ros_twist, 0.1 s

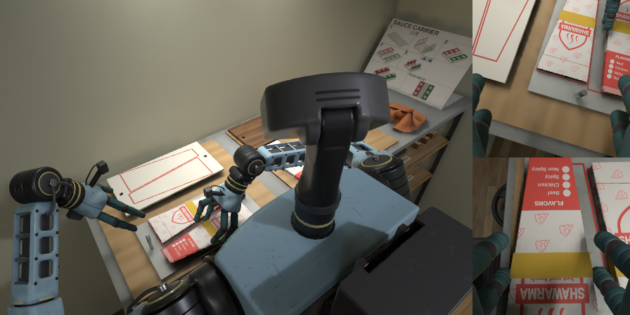R 354 35 856, 1 61 -79, 100 -1 0, 74, tips 19 -45 131, 19 45 132, -19 46 131, -19 -45 131. L 463 222 971, 15 -55 -82, -96 -26 0, 112, tips 19 66 131, 19 -66 131, -19 -66 131, -19 66 131. Base. Camera -144 270 1562, 64 -42 -64, -58 -81 -4

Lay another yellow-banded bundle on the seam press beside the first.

right_twist: {linear: {x: 0.001, y: -0.001, z: -0.005}, angular: {x: 0.00, y: 0.00, z: 0.00}}
right_gripper: {position: 0.074}
right_thumb: {thumb_x: 0.000, thumb_y: 0.000, thumb_z: 0.000}
right_index: {index_x: 0.000, index_y: 0.000, index_z: 0.000}
right_middle: {middle_x: 0.000, middle_y: -0.010, middle_z: 0.000}
right_ring: {ring_x: 0.000, ring_y: 0.000, ring_z: 0.000}
left_twist: {linear: {x: 0.000, y: 0.000, z: 0.000}, angular: {x: 0.00, y: 0.00, z: 0.00}}
left_gripper: {position: 0.112}
left_thumb: {thumb_x: 0.000, thumb_y: 0.000, thumb_z: 0.000}
left_index: {index_x: 0.000, index_y: 0.000, index_z: 0.000}
left_middle: {middle_x: 0.000, middle_y: 0.000, middle_z: 0.000}
left_ring: {ring_x: 0.000, ring_y: 0.000, ring_z: 0.000}
cmd_vel: {linear: {x: 0.000, y: 0.000}, angular: {z: 0.00}}
